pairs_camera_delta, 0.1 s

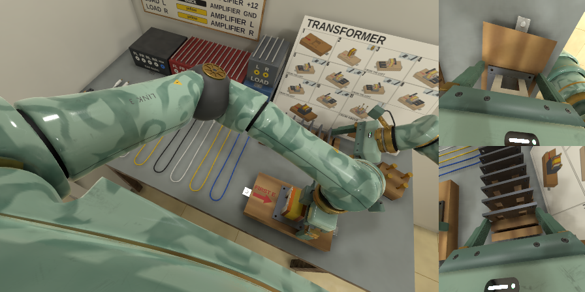R 334 -2 615, -64 11 76, 42 -78 46, 95. L 223 169 519, 0 51 86, -42 78 -46, 110. Base. Head 25 60. Camera 575, 0 -51 -86

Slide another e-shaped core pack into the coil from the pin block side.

R: position x=-1 y=-5 z=-7 grip=-10 | L: position x=-2 y=-8 z=-12 rotation rx=+0.0 ry=-0.8 rz=-1.3 grip=+1 | base forward=+0 left=+0 turn_left=+0.0 | head pan=+0.1 tilt=-0.1
